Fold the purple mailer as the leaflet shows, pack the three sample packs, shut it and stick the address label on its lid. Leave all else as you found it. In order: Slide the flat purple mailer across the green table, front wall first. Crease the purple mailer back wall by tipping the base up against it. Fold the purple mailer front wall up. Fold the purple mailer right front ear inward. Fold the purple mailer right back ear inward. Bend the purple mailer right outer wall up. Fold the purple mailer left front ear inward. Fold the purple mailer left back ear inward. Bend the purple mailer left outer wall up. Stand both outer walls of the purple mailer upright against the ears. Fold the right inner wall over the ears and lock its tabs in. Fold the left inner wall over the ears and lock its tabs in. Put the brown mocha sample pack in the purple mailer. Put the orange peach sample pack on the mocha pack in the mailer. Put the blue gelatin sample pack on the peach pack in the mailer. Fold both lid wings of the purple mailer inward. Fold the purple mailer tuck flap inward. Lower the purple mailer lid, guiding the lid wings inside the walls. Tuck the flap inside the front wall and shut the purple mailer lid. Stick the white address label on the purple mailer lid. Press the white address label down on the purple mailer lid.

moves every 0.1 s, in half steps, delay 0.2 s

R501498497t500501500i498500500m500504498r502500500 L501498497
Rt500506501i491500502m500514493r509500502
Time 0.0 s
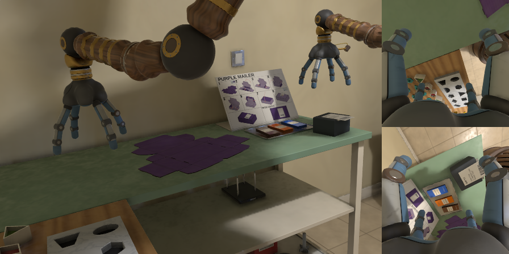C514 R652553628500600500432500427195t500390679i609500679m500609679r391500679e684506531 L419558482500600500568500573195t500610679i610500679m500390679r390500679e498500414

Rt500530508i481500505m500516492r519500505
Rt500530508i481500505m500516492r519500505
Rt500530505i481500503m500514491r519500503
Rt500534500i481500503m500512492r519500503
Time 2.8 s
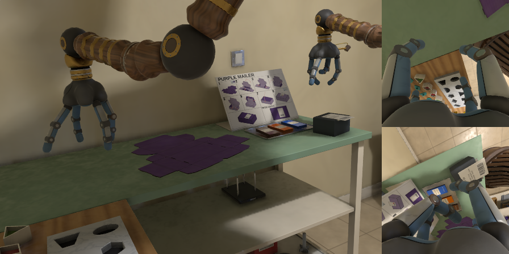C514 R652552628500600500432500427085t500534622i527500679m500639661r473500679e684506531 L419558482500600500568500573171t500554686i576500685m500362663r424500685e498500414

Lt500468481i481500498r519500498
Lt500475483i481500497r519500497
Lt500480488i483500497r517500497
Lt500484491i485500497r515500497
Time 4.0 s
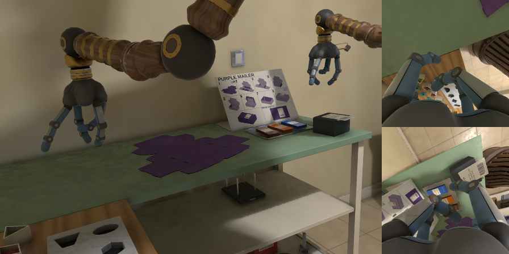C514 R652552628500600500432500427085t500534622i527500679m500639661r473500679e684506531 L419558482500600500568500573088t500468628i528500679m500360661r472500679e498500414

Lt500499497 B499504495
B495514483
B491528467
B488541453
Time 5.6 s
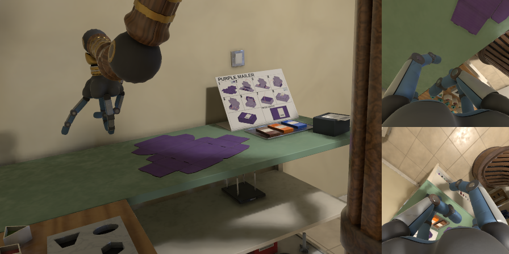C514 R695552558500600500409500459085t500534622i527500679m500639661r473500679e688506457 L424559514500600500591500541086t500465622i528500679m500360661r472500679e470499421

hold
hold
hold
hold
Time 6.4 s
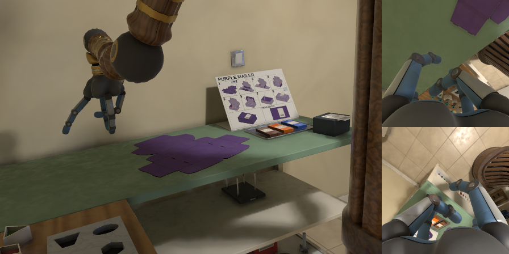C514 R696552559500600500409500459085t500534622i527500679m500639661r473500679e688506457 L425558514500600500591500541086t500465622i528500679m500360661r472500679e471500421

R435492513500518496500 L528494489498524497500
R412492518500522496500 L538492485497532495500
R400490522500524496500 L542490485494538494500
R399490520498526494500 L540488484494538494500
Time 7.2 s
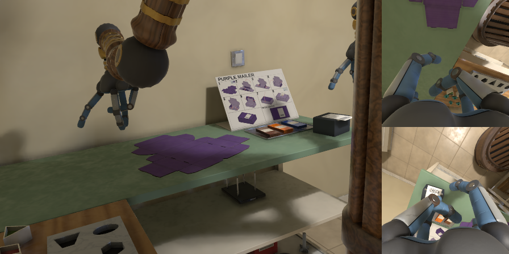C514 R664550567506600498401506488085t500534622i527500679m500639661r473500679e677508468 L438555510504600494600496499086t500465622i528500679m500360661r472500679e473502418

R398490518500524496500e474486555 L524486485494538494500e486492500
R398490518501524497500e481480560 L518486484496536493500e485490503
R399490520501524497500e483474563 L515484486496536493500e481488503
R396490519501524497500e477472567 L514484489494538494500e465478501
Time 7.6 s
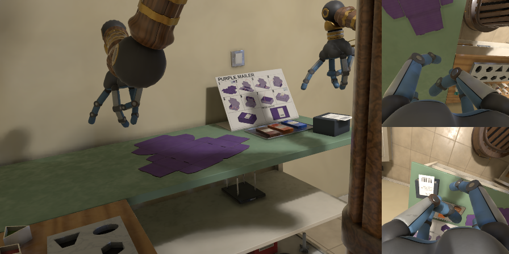C514 R641548571509599495401510507085t500534622i527500679m500639661r473500679e670507478 L444552506506599488595491472086t500465622i528500679m500360661r472500679e472502417

R398490518501522497500e465472568 L512486490494538494500e452470500
R398490518501522497500e456472564 L508486490496536493500e450466499
R398490518501522497500 L503484491495536492500e453464504
R398490518501522497500 L502484492495536492500e459464510
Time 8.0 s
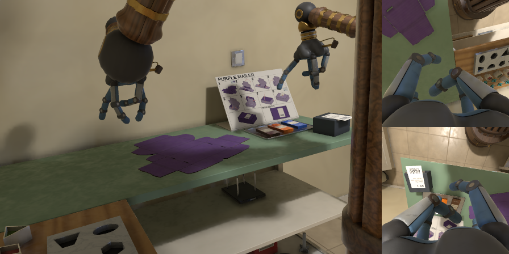C514 R619546576512599493404513524085t500534622i527500679m500639661r473500679e664501492 L447549504505598483583486446086t500465622i528500679m500360661r472500679e466499415

R399492520501522497500 L501484497496536493500e464466514
R399492520501522497500 L498484501496536493500e463464517
R400490522501522497500 L497484502496538493500e455454519
R400490522501522497500 L496484505494538494500e446440520
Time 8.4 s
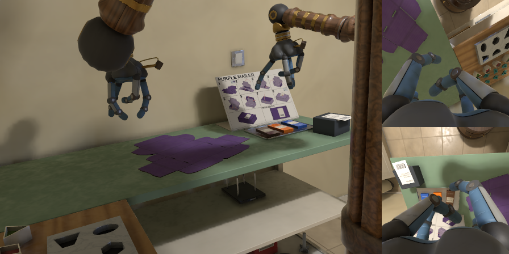C514 R596545581514599490410517540085t500534622i527500679m500639661r473500679e651495504 L447546503505597478564480426086t500465622i528500679m500360661r472500679e457492415

R399490520502522499500 L493484507494536494500e444430524
R399492520502520499500 L492484510496536493500e447428529
R400492522501520497500 L490484514496536493500e452424533
R403492522501520497500 L490484518496536493500e459420540
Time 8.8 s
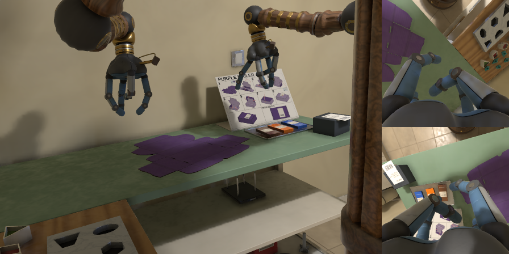C514 R574543586515598487419520555085t500534622i527500679m500639661r473500679e635487515 L445543505501596472540474412086t500465622i528500679m500360661r472500679e446481419

R404490524502520499500 L491484523496536493500e465416546
R407492522502518499500 L492484524497538495500e475422549
R430494517502514499500 L490484525497536495500e491444549
R456494509503510501500 L491484530497536492500e505464549
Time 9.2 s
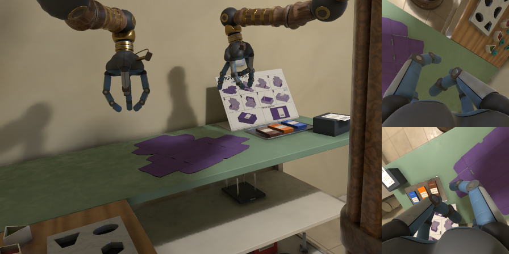C514 R551542591516597484429523567085t500534622i527500679m500639661r473500679e614474523 L443541509497595469512469406086t500465622i528500679m500360661r472500679e437464426

R483496504 L491486534496536493500e514472551
R500496500501502502500 L494488535497536495500e517476553
L497490528498528497500e516482544
L499492517499518498500
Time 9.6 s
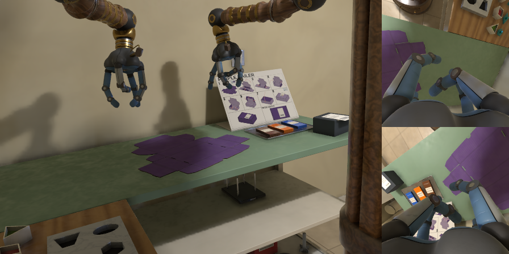C514 R541541593516597484433523571085t500534622i527500679m500639661r473500679e601465525 L439538516493594467484467407086t500465622i528500679m500360661r472500679e436454435

L500496507
hold
hold
hold
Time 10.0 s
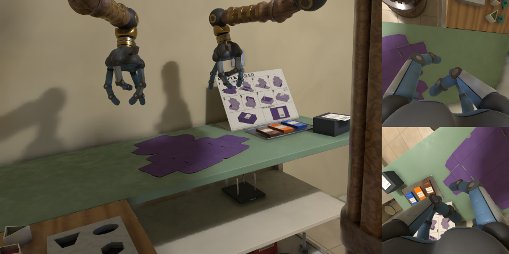C514 R542541593516597484434523571085t500534622i527500679m500639661r473500679e601464525 L439537520491594467473466410086t500465622i528500679m500360661r472500679e437451440

hold
hold
R506498498 L506496498
R509498499 L507496500
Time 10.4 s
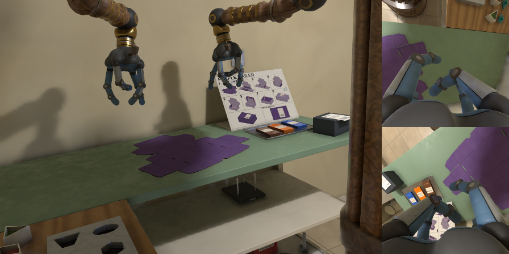C514 R542541593516597484434523571085t500534622i527500679m500639661r473500679e601464525 L438537520491594467473466410086t500465622i528500679m500360661r472500679e437451439

R509498499
hold
hold
hold
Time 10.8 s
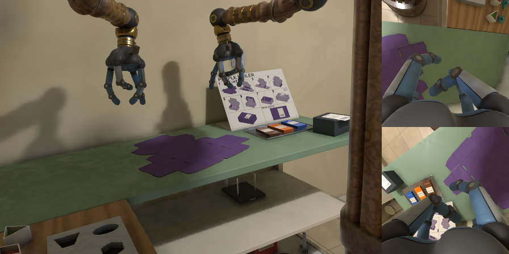C514 R543541593516597484434523571085t500534622i527500679m500639661r473500679e601465526 L439537520491594467473466410086t500465622i528500679m500360661r472500679e437451440

L503498498
R504504495e488494503 L503504498e506504513
R505514497e488504503 L503514498e506514513
R505526497e485516503 L503524498e508528512
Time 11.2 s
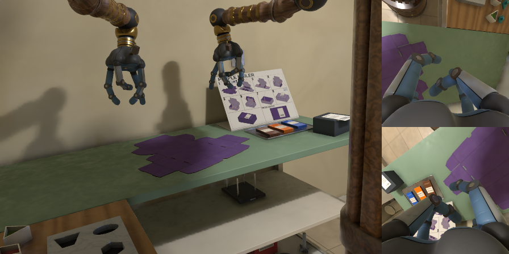C514 R543541593516597484434523571085t500534622i527500679m500639661r473500679e601464526 L439537520491594468473466410086t500465622i528500679m500360661r472500679e437451440

R503536498e485522503 L503534498e509536513
R502544496e485528503 L503544498e509542513
R503550498e484530501 L502552499e511548514
R503548498e484530501 L502548499e510548512
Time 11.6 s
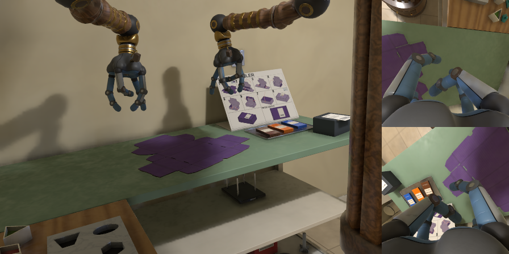C514 R543549593516597484434523571085t500534622i527500679m500639661r473500679e601470526 L439544520491594467473466410086t500465622i528500679m500360661r472500679e437457440

R505542497e487530501 L504540500e508544512
R505538497e488530503 L504536500e508542512
R505542497e485530503 L503542498e508544512
R505544497e485530503 L503544498e508544512
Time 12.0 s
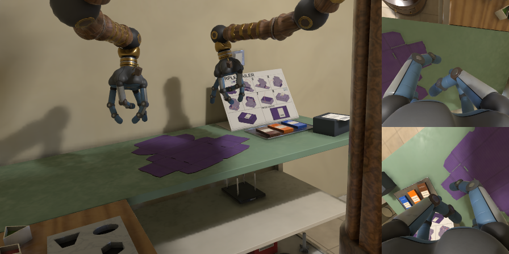C514 R543559593516597484434523571085t500534622i527500679m500639661r473500679e601480525 L439555520491594467473466410086t500465622i528500679m500360661r472500679e438467440

R503542498e485530503 L503542498e508544512
R503542498e485530503 L503540498e508544512
R502540496e487530501 L503540498e508544512
R504540495e488530503 L503540498e508542512
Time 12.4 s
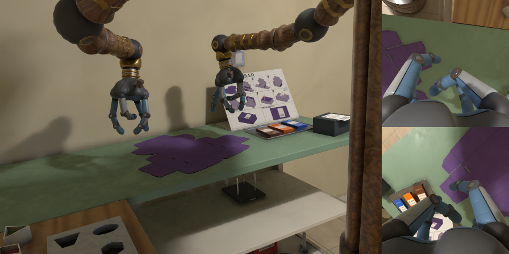C514 R543569593516597484434523571085t500534622i527500679m500639661r473500679e601489525 L439565520491594467473466410086t500465622i528500679m500360661r472500679e438476440

R505538497e488528503 L503538498e508542512
R503538498e487528501 L503536498e508540512
R503538498e485528503 L503538498e508540512
R503538498e487528501 L502538499e508540512
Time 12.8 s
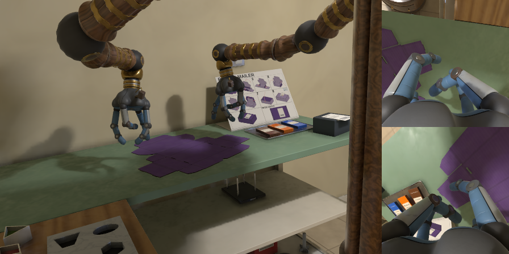C514 R543577593516597484434523571085t500534622i527500679m500639661r473500679e601499525 L439573520491594467473466410086t500465622i528500679m500360661r472500679e438486440

R503538498e488528503 L502538499e508542512
R503538498e488530503 L503538498e508542512
R505536497e489532502 L503536498e506540510
R504526495e491530504 L502526499e505536511
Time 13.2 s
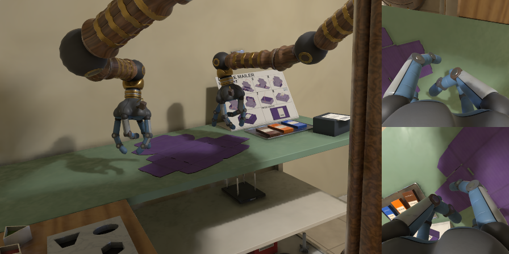C514 R543586593516597484434523571085t500534622i527500679m500639661r473500679e601508526 L439582520491594467473466410086t500465622i528500679m500360661r472500679e438495440

R502516496e491514504 L502514499e505524511
Re488496503 L503506498
hold
hold
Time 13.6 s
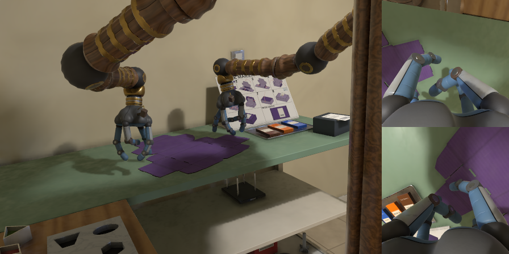C514 R543593593516597484434523571085t500534622i527500679m500639661r473500679e601516526 L439588520491594468473466410086t500465622i528500679m500360661r472500679e437502440

hold
R503500498
hold
hold
hold
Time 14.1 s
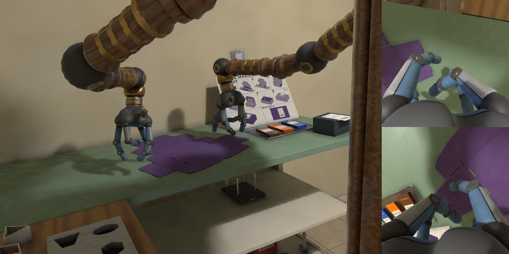C514 R543593593516597484434523571085t500534622i527500679m500639661r473500679e601516526 L439588520491594467473466410086t500465622i528500679m500360661r472500679e437502440

hold
hold
R505502497 L502502499
R502508496 L501506497
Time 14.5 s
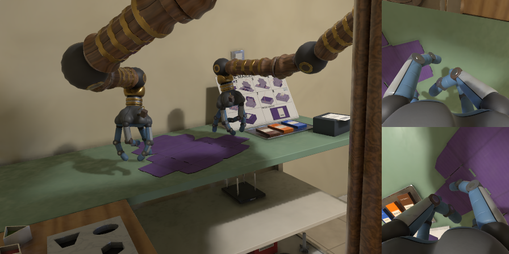C514 R543593593516597484434523571085t500534622i527500679m500639661r473500679e601516526 L439588520491594467473466410086t500465622i528500679m500360661r472500679e437502440

R502516496 L501514497498502501500
R501520494501498502500 L501520497
R502520496 L503522498
R503520498 L503520498
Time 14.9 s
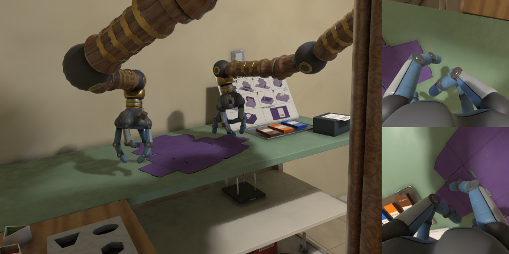C514 R542595593516597484433523571085t500534622i527500679m500639661r473500679e600516526 L439591520490594467473465410086t500465622i528500679m500360661r472500679e438503440

R503520498 L503520498
R504518495 L502518499
R504514495 L502514499
R504510495 L502512496m500501501
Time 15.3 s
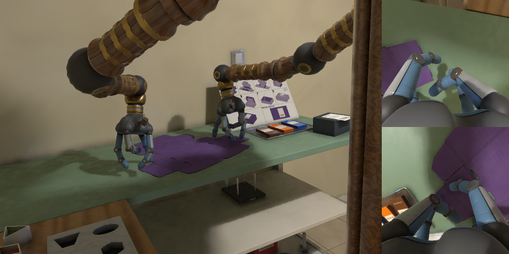C514 R542600593515597484433522571085t500534622i527500679m500639661r473500679e599516525 L439596520490594467473465410086t500465622i528500679m500360660r472500679e439505441

R509508485498502501500m500502499 L503510493497502502500m499503501
R515506471497504499500m500503498 L504508488497504502500m499504502
R521504455496506498500m501502499 L506506480494506502500m499505503
R529502441496508498500m501499501 L507504470492508503500m501505503
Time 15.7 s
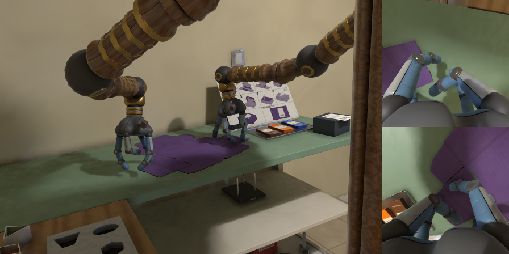C514 R543602591514598485433520572088t500534622i527500679m499642659r473500679e601519524 L439597520490595470471469409087t500465622i528500679m499359660r472500679e439507439

R532502435498510497500m502495503 L507504467492510503500m503505503e498496501
R530500436496508498500 L508502469492510503500m503502501
R529500438496508498500m501494503 L508500471492510503500m505501500
R528502439496510498500m500494503 L508502471494510502500m505499499
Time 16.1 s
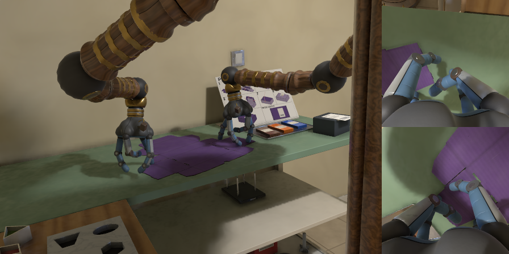C514 R548602580513598485438520576088t500534622i527500679m501642660r473500679e612532517 L439597514488595471467469411084t500465622i528500679m499362661r472500679e436507434

R527504438495508496500m499497502 L508502471493512500500m504497498
R528504437495508496500m498500500 L509502473493512500500m502495497
R528504437495508496500m498503498e528528473 L509502473494510502500m499495497
R527502438495508496500m499504498e542516487 L510502475494510502500m498497498
